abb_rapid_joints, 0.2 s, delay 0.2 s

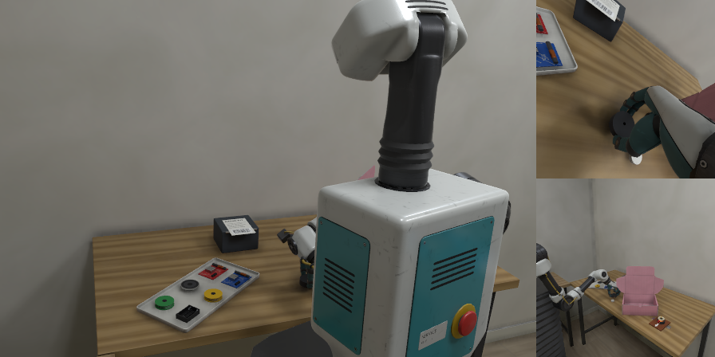R joints 17 3 97 -15 -79 28, 520 -295 828, 0 0 -100, 87 -49 0, 41, tips 15 18 124, 24 74 125, 6 74 125, -10 41 57, -22 41 53. Torso joints 342. Base. Camera -390 475 1510, 78 -54 -32, -55 -83 4
MoveAbsJ [17.2,2.6,97.1,-15.2,-79.2,28.1], vmax, fine, tool0;
g_MoveTo 41.0;
Set_thumb [14.8,18.1,124.0];
Set_index [23.6,73.9,125.2];
Set_middle [6.2,74.4,124.7];
Set_ring [-9.9,40.7,57.5];
Set_little [-21.7,40.6,52.6];
Set_torso [342.2];
Set_base [0.0,0.0,0.0];

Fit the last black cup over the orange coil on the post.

MoveAbsJ [24.0,-0.1,105.8,-17.5,-93.9,23.1], vmax, fine, tool0;
g_MoveTo 26.0;
Set_thumb [15.8,35.7,121.0];
Set_index [22.6,65.0,123.4];
Set_middle [6.0,66.8,122.8];
Set_ring [-9.8,42.3,55.9];
Set_little [-21.7,41.5,50.8];
